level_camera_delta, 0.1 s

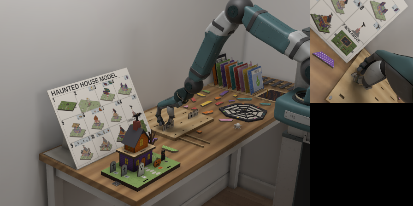R 68 773 1826, -2 100 7, -80 -6 59, 17, tips 16 31 125, 21 63 126, 4 63 125. Base. Camera 1620, 1 35 94, 100 -3 0

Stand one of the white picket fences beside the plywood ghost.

R500507500500500500501t500500500i500500500m500500501 B500500500
